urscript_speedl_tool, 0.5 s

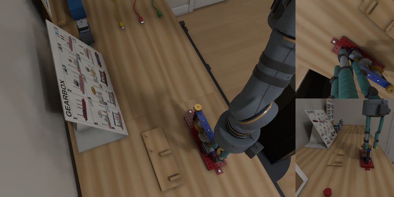R 194 750 226, 0 100 0, -99 0 -14, 35. Base. Camera 868, -4 87 49, 100 5 0

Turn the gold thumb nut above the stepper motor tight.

speedl(in_tool([0.000, 0.000, 0.000, 0.00, 0.01, -2.01]), a=5)
rq_move(185)
set_base([0.000, 0.000, 0.000])
